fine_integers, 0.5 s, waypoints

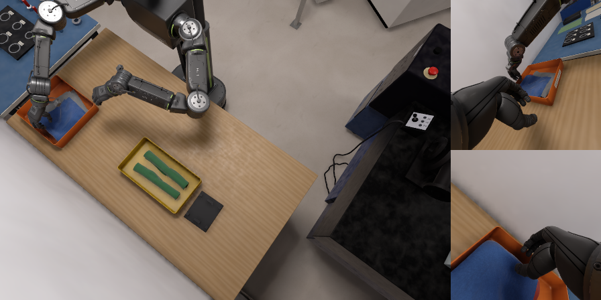R 735 -131 913, 10 0 -99, 99 0 10, 23, tips 13 22 104, 18 57 105, 3 57 105, -11 57 102, -23 59 92. L 488 44 1001, 2 -24 -97, -74 65 -18, 25, tips 13 -21 104, 17 -58 105, 3 -58 105, -10 -58 102, -23 -60 91. Base. Camera 622 803 2095, -22 -17 -96, -60 80 0
73481,-13082,91309,21711,21693,1091,2262,1252,2160,10436,1765,5659,10515,314,5704,10481,-1083,5741,10208,-2332,5857,9184,48768,4437,100104,12336,-27737,3545,2459,1272,-2056,10431,1738,-5756,10521,336,-5795,10539,-1027,-5841,10231,-2305,-6014,9126,0,0,0

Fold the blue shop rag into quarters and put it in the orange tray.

60021,-22741,95676,22282,22664,-578,2292,1262,2095,10422,1757,5701,10498,337,5768,10461,-1081,5666,10180,-2298,5872,9123,48739,4351,100136,12344,-27747,3535,2475,1261,-1975,10449,1739,-5824,10523,333,-5845,10521,-1025,-5845,10228,-2298,-6019,9123,0,1,1
